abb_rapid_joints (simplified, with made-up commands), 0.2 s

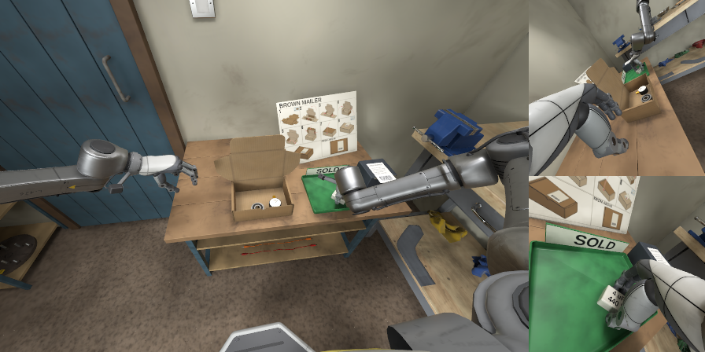R joints 64 69 -108 113 29 -68 135, 580 -407 21, 0 0 -100, 67 -74 -1, 39, tips 14 23 134, 26 78 135, 7 78 135, -11 44 71. L joints 71 70 -97 97 -23 25 94, 606 178 176, 8 -25 -97, -30 92 -26, 46, tips 14 -20 134, 26 -82 135, 7 -82 135, -11 -43 72. Torso joints 668. Base. Head -9 46. Camera 135 -14 668, 69 -11 -72, -16 -99 0
T_ROB_R: MoveAbsJ [64.3,69.5,-108.3,112.9,28.8,-68.4,134.9], v10, fine, tool0;
T_ROB_R: g_MoveTo 38.9;
T_ROB_R: Set_thumb [14.0,23.0,134.5];
T_ROB_R: Set_index [25.5,78.2,135.4];
T_ROB_R: Set_middle [6.9,78.0,135.4];
T_ROB_R: Set_ring [-10.6,43.8,71.0];
T_ROB_L: MoveAbsJ [71.1,70.1,-97.0,97.3,-22.6,25.4,93.8], v10, fine, tool0;
T_ROB_L: g_MoveTo 45.6;
T_ROB_L: Set_thumb [13.6,-20.1,134.0];
T_ROB_L: Set_index [25.7,-81.6,135.1];
T_ROB_L: Set_middle [7.1,-82.1,135.3];
T_ROB_L: Set_ring [-10.9,-43.4,71.6];
Set_torso [667.8];
Set_base [0.0,0.0,0.0];
Set_head [-9.5,45.8];

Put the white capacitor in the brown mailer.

T_ROB_R: g_MoveTo 18.7;
T_ROB_R: Set_thumb [15.1,28.8,134.5];
T_ROB_R: Set_index [25.5,72.4,135.4];
T_ROB_R: Set_middle [6.9,72.1,135.5];
T_ROB_R: Set_ring [-10.6,44.0,71.2];
T_ROB_L: g_MoveTo 45.8;
T_ROB_L: Set_thumb [13.4,-19.9,134.0];
T_ROB_L: Set_index [25.7,-81.7,135.1];
T_ROB_L: Set_middle [6.7,-81.9,135.2];
T_ROB_L: Set_ring [-11.1,-43.4,71.7];
